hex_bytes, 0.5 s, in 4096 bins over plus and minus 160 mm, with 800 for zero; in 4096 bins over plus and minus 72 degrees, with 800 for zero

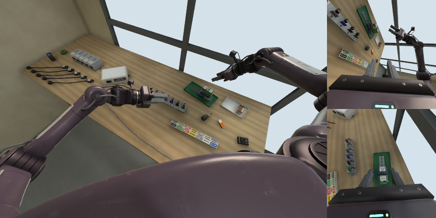R 331 541 577, -45 79 42, 69 0 73, 50. L -1 468 354, 88 40 25, 42 -91 -2, 32. Base. Camera 1536, 0 85 53, 100 0 0

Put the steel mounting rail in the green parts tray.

done
